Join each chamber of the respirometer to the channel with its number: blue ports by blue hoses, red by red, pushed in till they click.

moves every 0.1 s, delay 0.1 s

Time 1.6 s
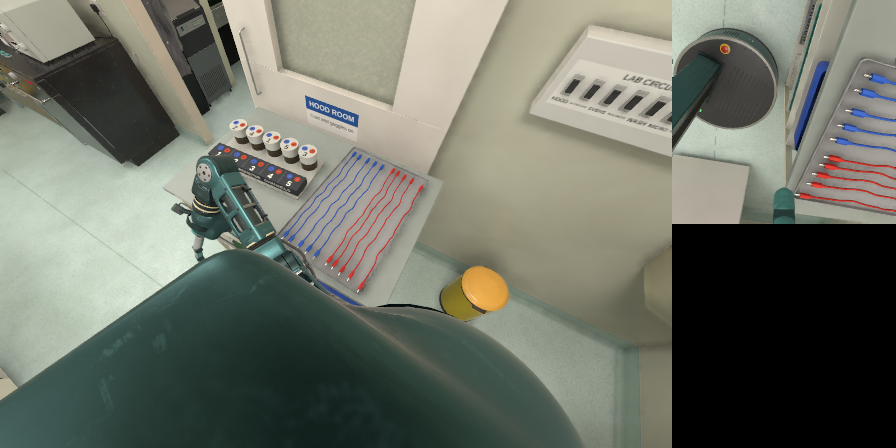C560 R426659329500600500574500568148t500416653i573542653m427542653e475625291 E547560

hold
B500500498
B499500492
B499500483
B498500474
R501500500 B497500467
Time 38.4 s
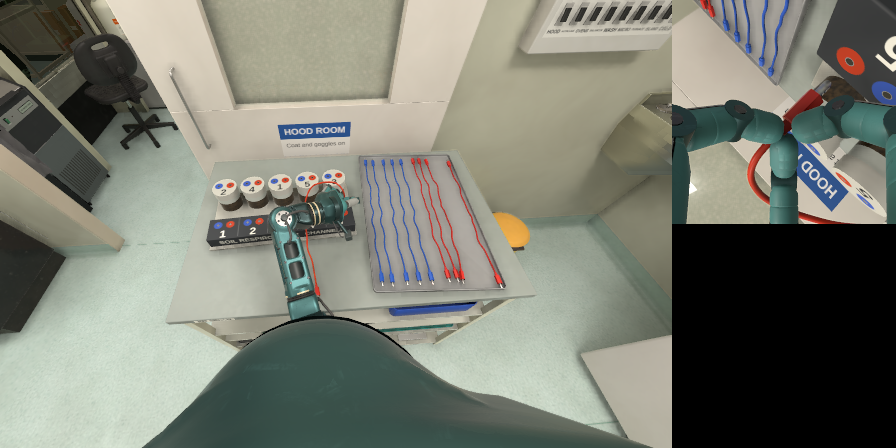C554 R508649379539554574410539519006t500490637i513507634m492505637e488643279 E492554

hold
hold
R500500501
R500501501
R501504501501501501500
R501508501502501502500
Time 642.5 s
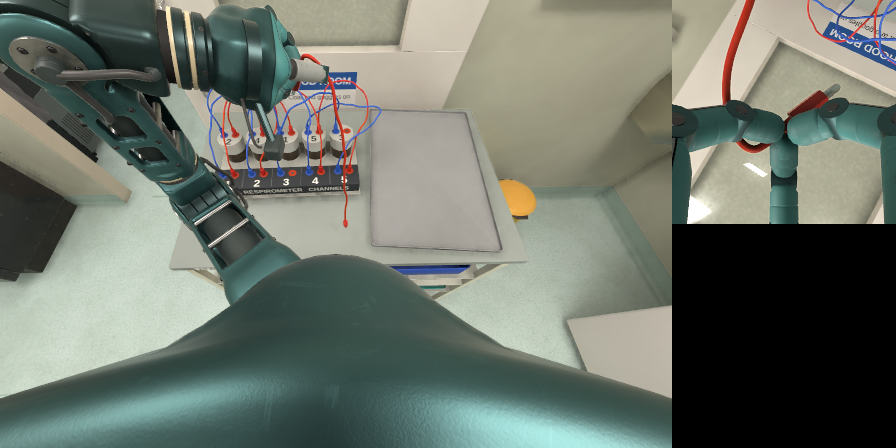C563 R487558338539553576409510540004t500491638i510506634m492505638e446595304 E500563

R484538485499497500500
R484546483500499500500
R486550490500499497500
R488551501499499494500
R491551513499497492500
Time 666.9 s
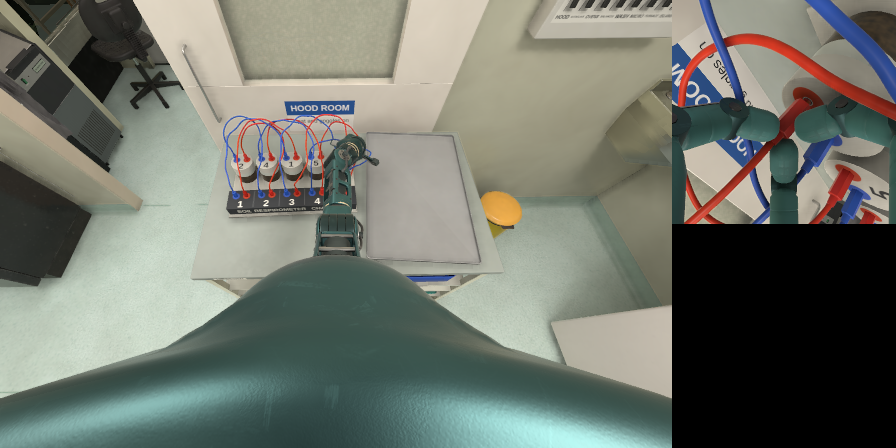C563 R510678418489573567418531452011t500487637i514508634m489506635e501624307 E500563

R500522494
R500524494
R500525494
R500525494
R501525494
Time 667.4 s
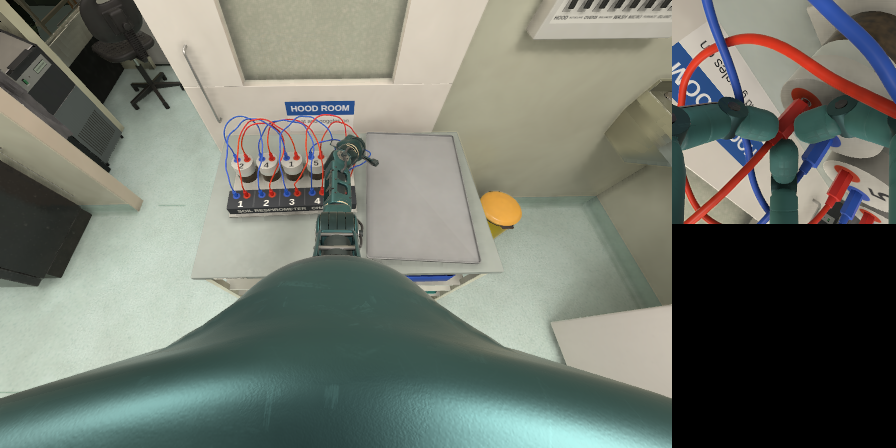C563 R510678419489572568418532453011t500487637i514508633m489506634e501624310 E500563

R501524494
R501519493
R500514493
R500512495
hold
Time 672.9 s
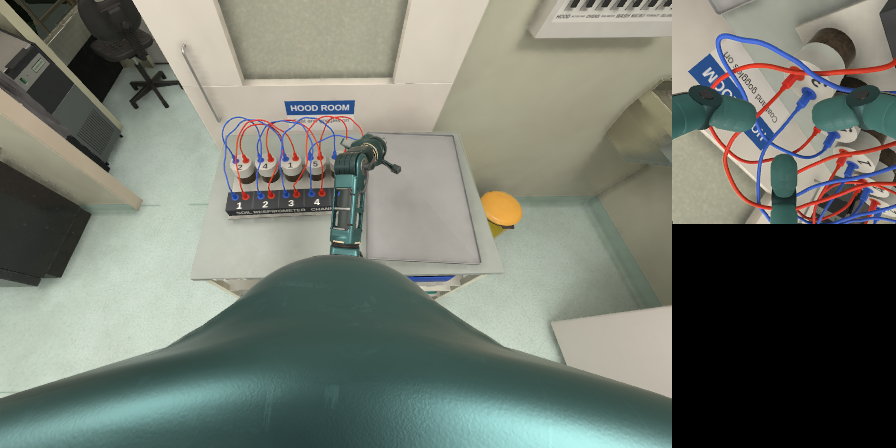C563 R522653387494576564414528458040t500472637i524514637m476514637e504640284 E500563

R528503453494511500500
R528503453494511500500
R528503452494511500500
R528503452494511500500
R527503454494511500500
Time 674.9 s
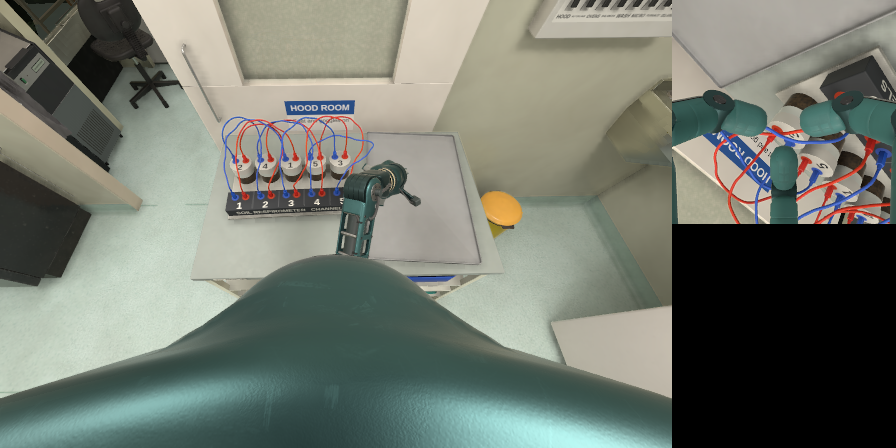C563 R534655366507582556409528470024t500479637i517510637m482510637e505645270 E500563

R473499544504490498500t500500499i498499499m501499499
R473498544504490498500t500503499i496498498m504498498
R473498544504490498500t500500501i503501501m498501501
R476500542504491498500
R479504538504493499500i503502502m498501502
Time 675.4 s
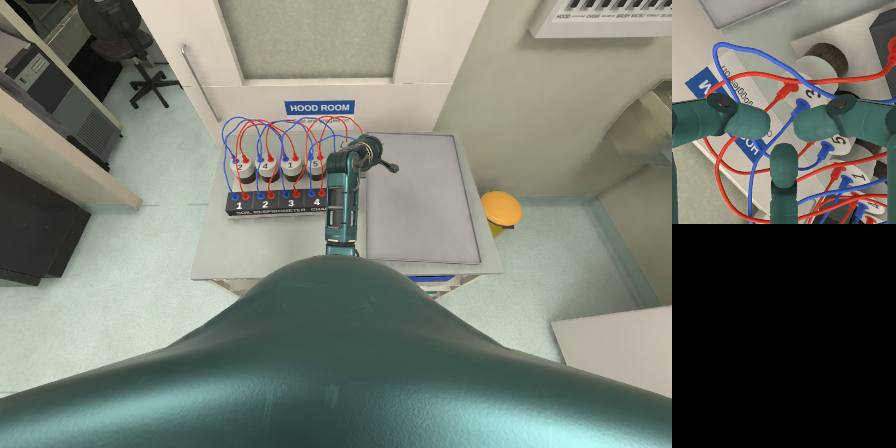C563 R519654391500579562417534456019t500481636i515508635m485509635e502639284 E500563

R484511530503496500500
R489518523501498500500
R493521519
R494521516
R496519512
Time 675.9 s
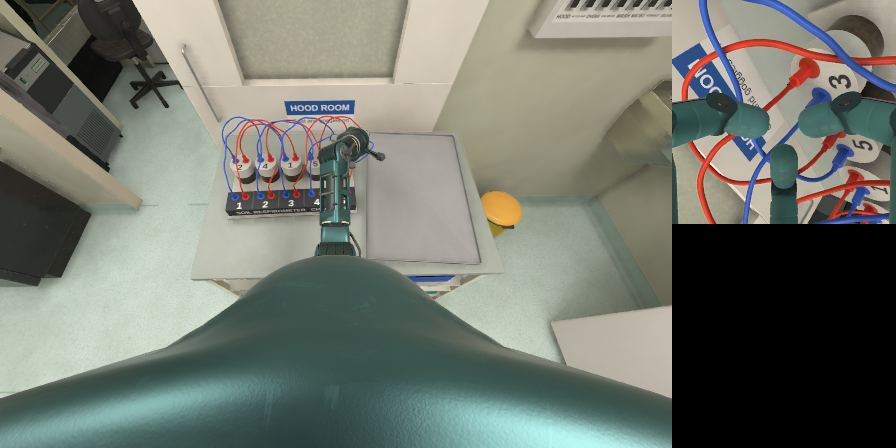C563 R512662405497577564420536453022t500481636i517510636m483510637e500634294 E500563

R498516509
R498515507
R498514507
R498514507
R499513506
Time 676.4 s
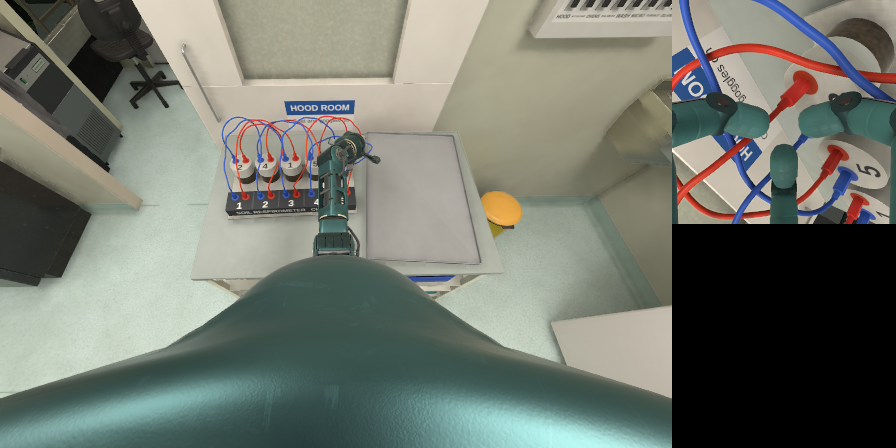C563 R511671410497577564419536453022t500481636i517510636m484510637e499630299 E500563

R499508504
hold
hold
hold
hold
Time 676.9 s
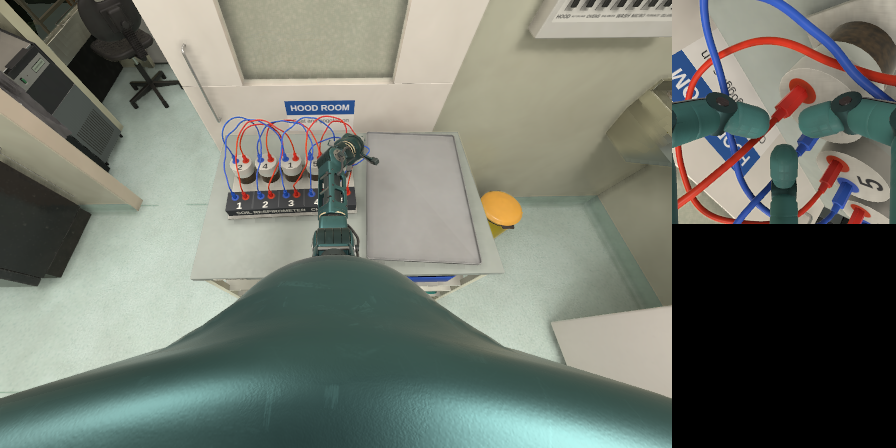C563 R510673411497577564419536453022t500481636i517510636m484510637e499629301 E500563

hold
R501501501
hold
hold
hold
R500502504
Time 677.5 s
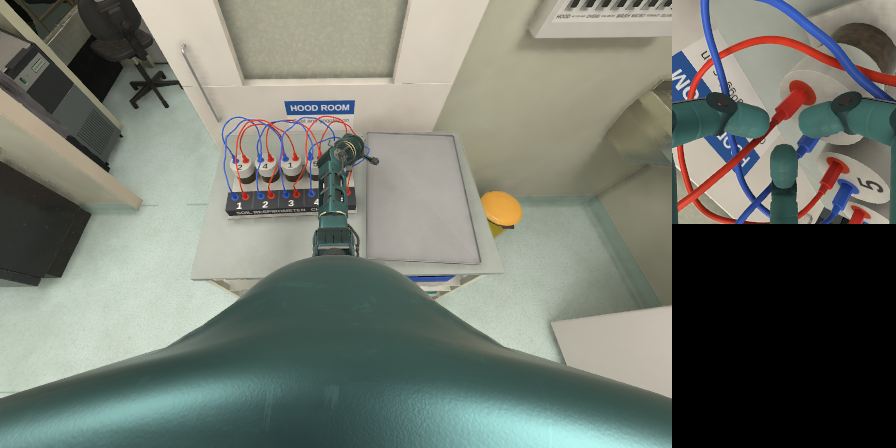C563 R511674412497577564419536453022t500481636i517510636m484510637e499629301 E500563

R499505507
R499507509
R499506508
R499504505
hold
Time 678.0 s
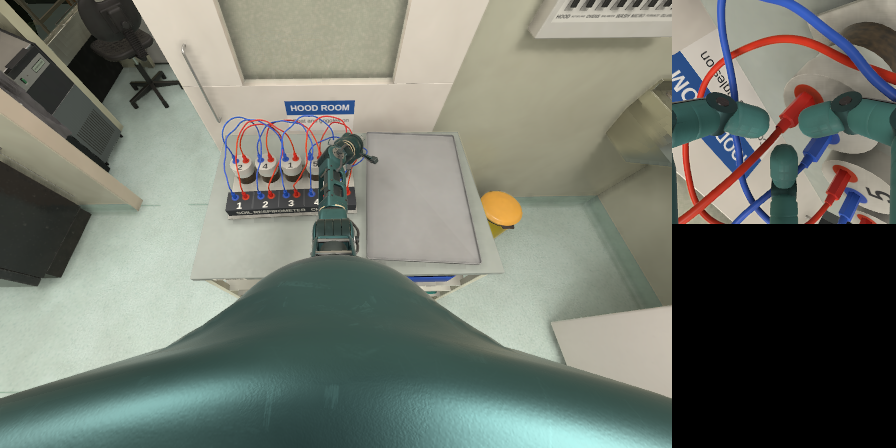C563 R510676415496577564419536453022t500481636i517510636m484510637e499626305 E500563

hold
hold
R500502501500500499500m499500500
Rt500504500i497498500m503498500
Rt500505500i496497500m504498500
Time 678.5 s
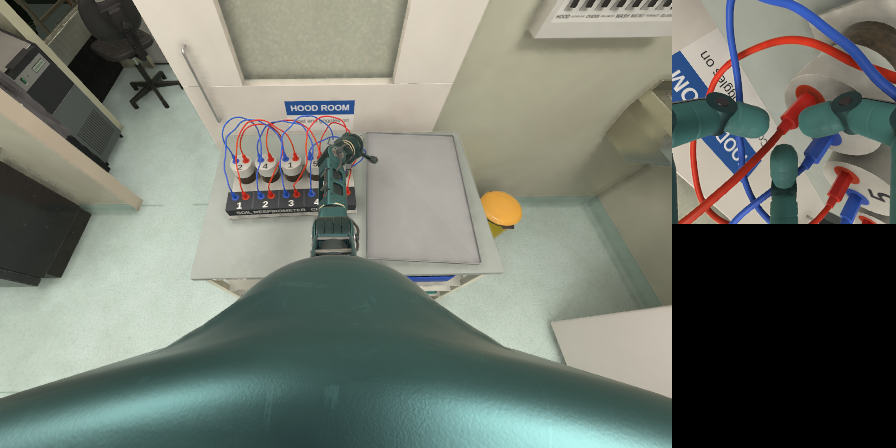C563 R510676416496576564419536453022t500481636i517510636m484510636e499625306 E500563

R500501500500500500500t500505500
Rt500504500i495497500m505497500
Rt500504500i495497500m505497500
Rt500504501
Rt500504500i495497499m505497499
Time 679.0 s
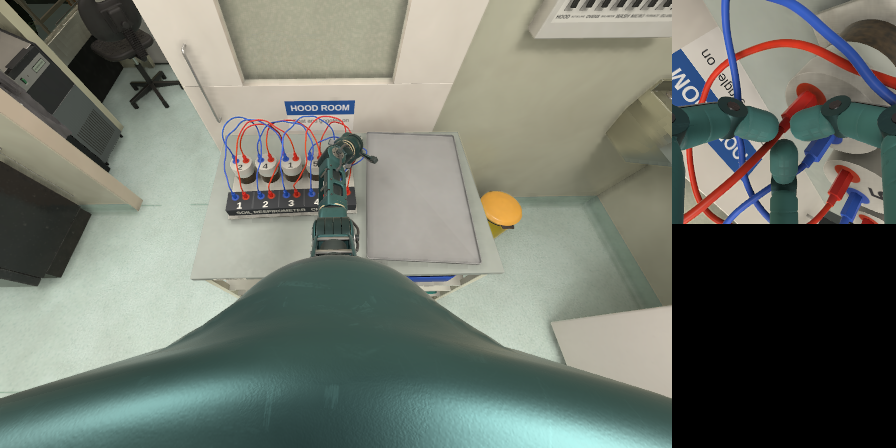C563 R510676416496576565419536453008t500488636i510506637m488507637e499626305 E500563

Rt500505500i495497500m505497500
Rt500505500
R500502500t500501499i499499499m502499498
Rt500505496i494497496m507496495
Rt500506496
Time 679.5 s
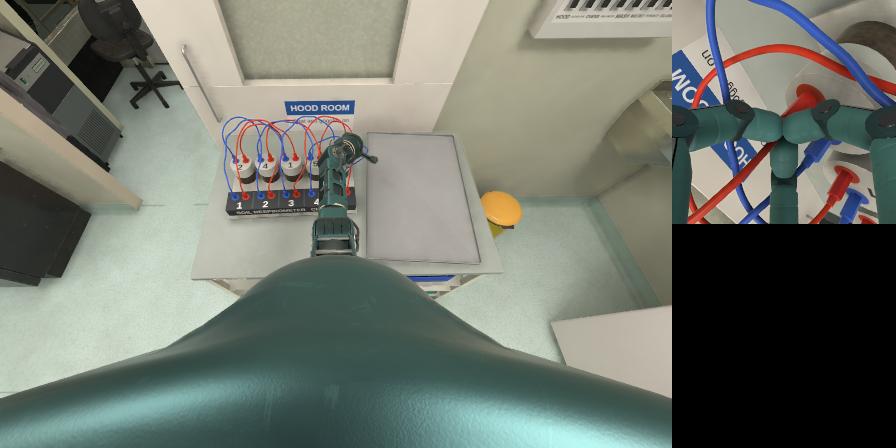C563 R510676416496576565420536453003t500490638i507504637m490506638e499626306 E500563

hold
hold
hold
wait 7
R500504500
R500506500
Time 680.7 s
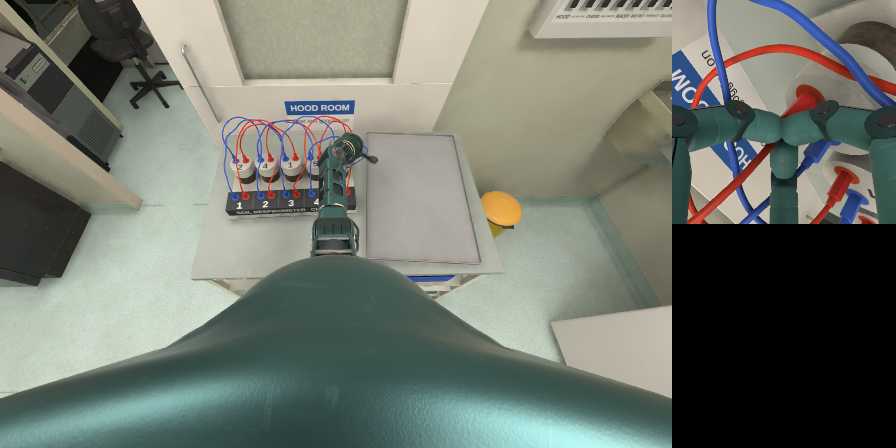C563 R510676416496576565420536453002t500491638i506504636m490506638e499626305 E500563

R499508500
R499511500
R499513500t500506496i494497496m508495494
R500515500i494496496m509495494
R500516500
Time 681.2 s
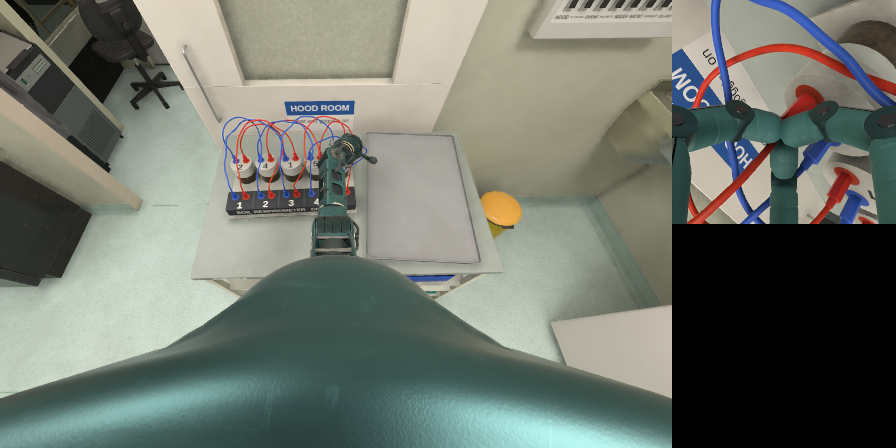C563 R510676417496575566420537453002t500491637i506503635m490506637e499625307 E500563

R500517500t500508495i493496496m510494493
R500518499i492495496m511494493
R500519499t500509495i492495495m512493492
R500520499
R500521499t500510494i490495494m513492491
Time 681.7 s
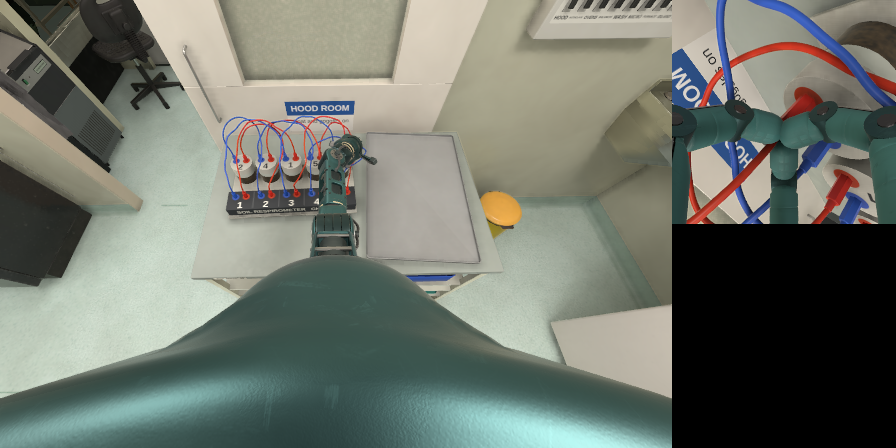C563 R510677418496575566420537454002t500490637i505503634m490506637e499624309 E500563

hold
hold
R500516498
R500513498
R500512499
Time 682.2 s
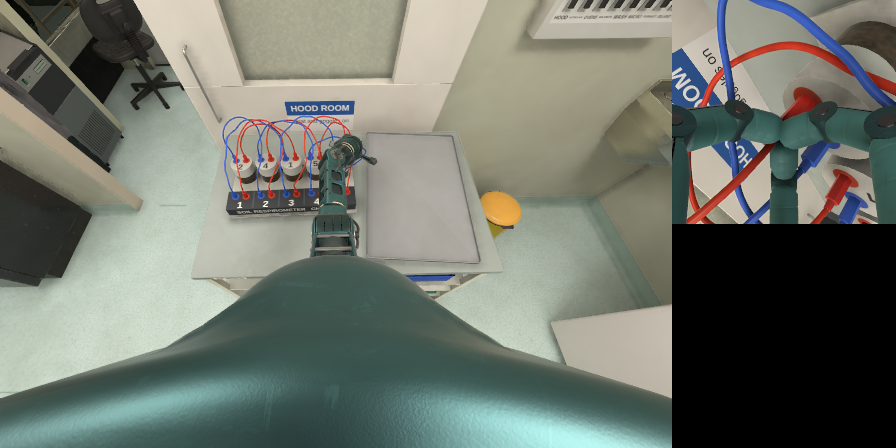C563 R510677417496575566419537453002t500490637i505503634m490506637e499625307 E500563

hold
hold
R500506499499500500500
R500501500500500500500t500505495i495497496m509495493
R501499500t500497498i505503500m500500497
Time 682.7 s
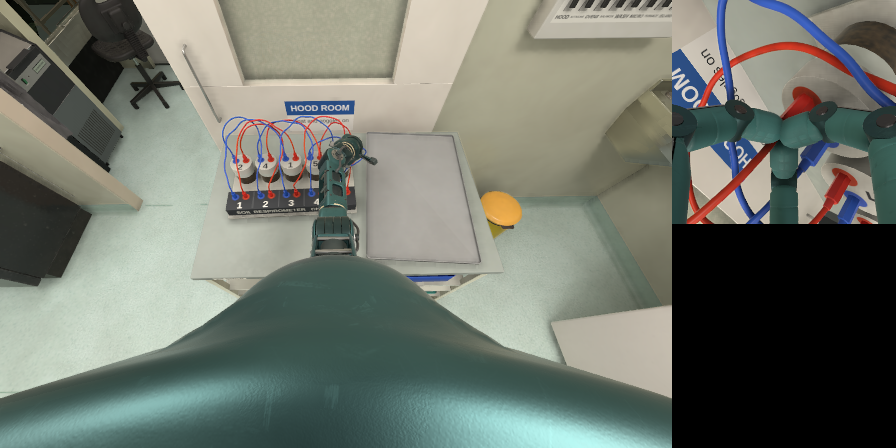C563 R510677416496575566419536453001t500490637i505503635m490506638e499625306 E500563

R500498499t500491499i511506501m494504498
R501495495t500490500i512507502m492505499
R501491490i511506502m492505500
R501489488t500497500i508505501m493504501
R500489488i506503501m498501501
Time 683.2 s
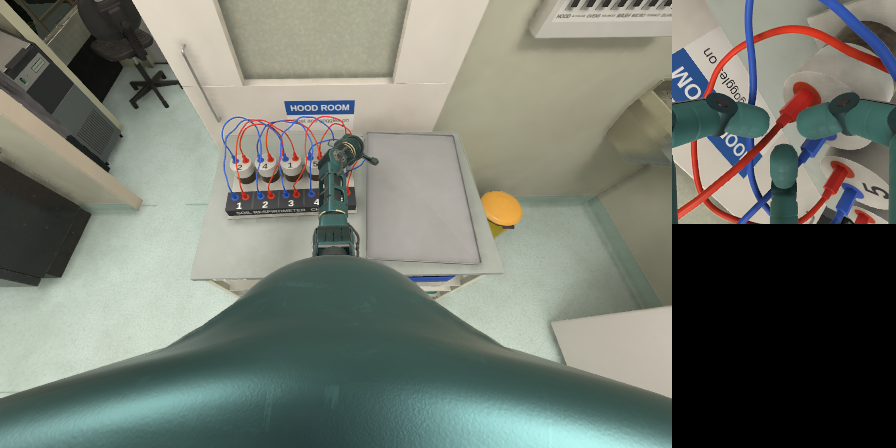C563 R510674412496575566420537453022t500480637i517510636m483510636e499629301 E500563

R501487490m501500501
R502485492t500501500i502501501m502499500
R503484492i500500501
R503483492i499499500
R503484492i498499500
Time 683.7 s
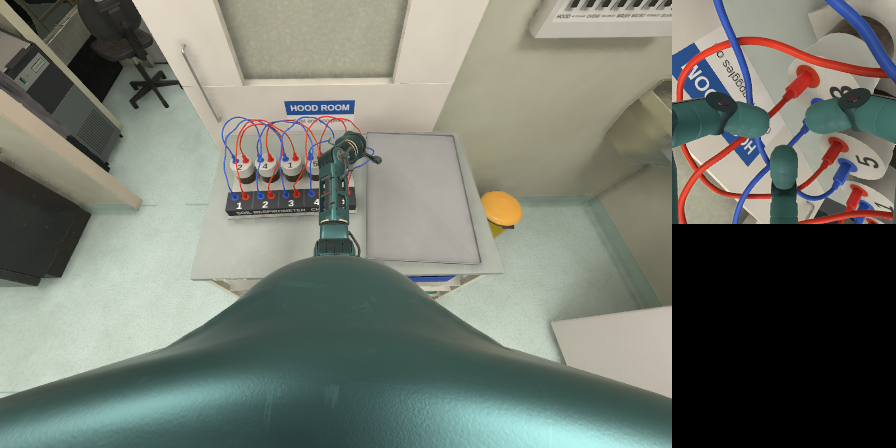C563 R511665407496575566420537453025t500481636i520512637m483510636e500633295 E500563

R502485493i497498499
R501491496
hold
hold
hold
hold
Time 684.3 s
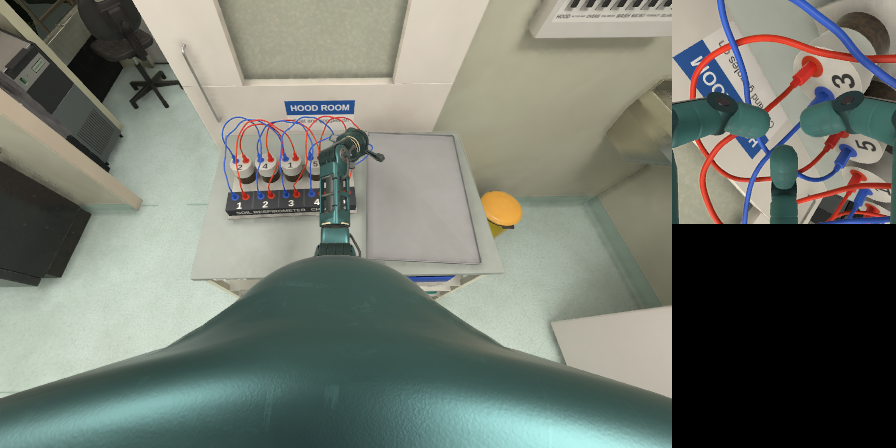C563 R512661405496575566420537453023t500481636i518510637m483510636e500634294 E500563

R503490492t500496500i502501500m497502500
R508481482t500491500i507504500m492504500
R514478469499502500500t500486501i511506501m488507501
R519480460498504500500
R523489455497506500500t500494501m494503501
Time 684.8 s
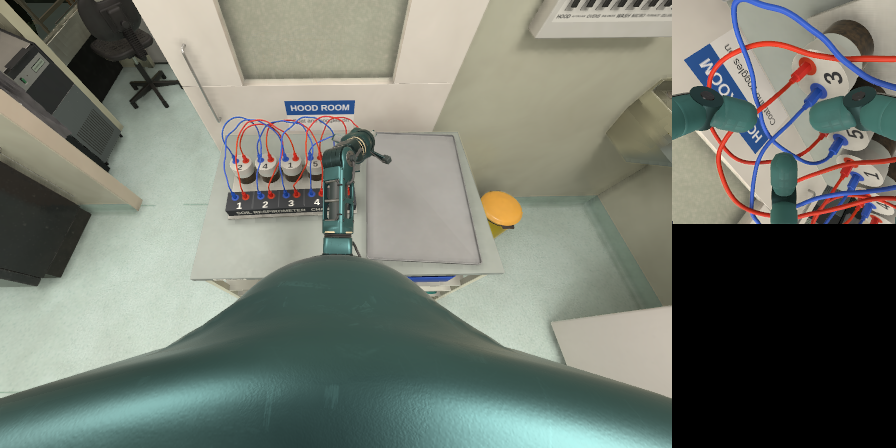C563 R516654395497576565419536455042t500470637i525514637m475515637e501637289 E500563

R526499453496508500500
R527504453496509501500
R528505453496510501500
R528505452496510500500
R528505452495510500500
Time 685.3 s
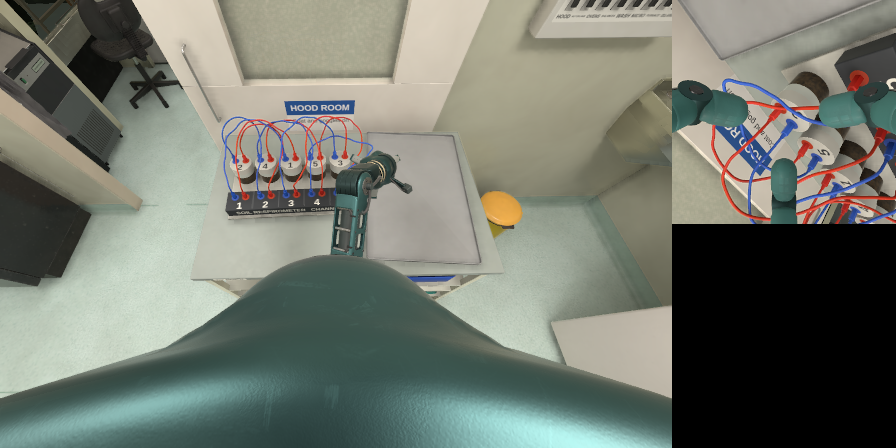C563 R531653370506580560412533466050t500467638i528516637m471517637e504644273 E500563

R528504452495509500500
R527504454496509500500
R522503463497508500500
R516502473497506500500
R508502485
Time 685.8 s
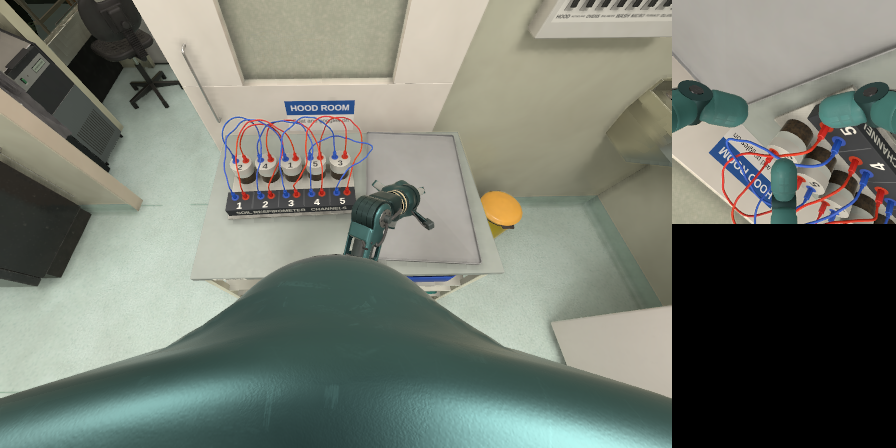C563 R545655345515584553407530478050t500467638i528516637m471517637e503647258 E500563

hold
hold
R500500501
hold
hold
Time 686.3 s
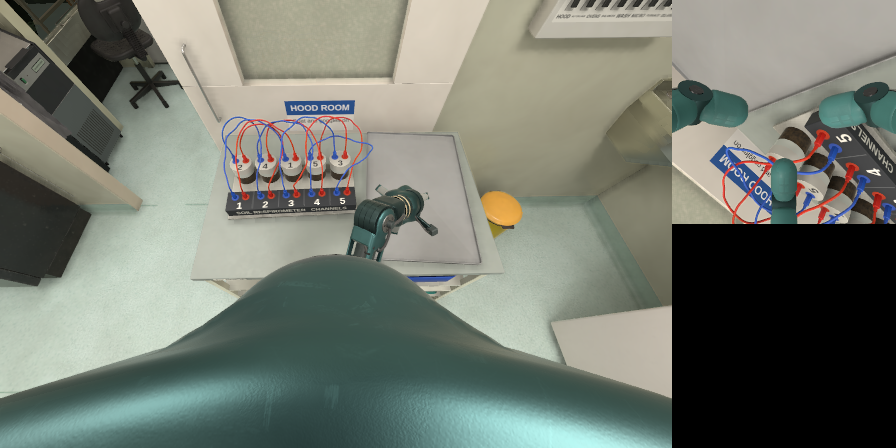C563 R545656344516584552407530479050t500467638i528516637m471517637e503647257 E500563

hold
hold
hold
hold
hold
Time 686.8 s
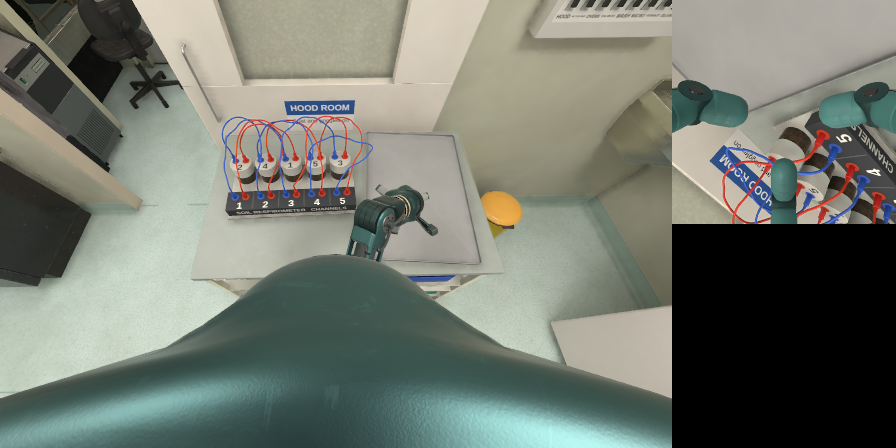C563 R545656344516584552407530479050t500467638i528516637m471517637e503647257 E500563

done
